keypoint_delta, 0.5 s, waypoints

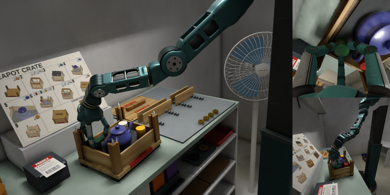R -255 515 894, 0 100 0, 86 0 -51, 32, tips 0 -22 152, 21 12 151, -22 13 152. Base. Camera 619, -4 37 93, 99 11 0

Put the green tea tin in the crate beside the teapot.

R499500500498501504506500499t500497500i503502500m498502500
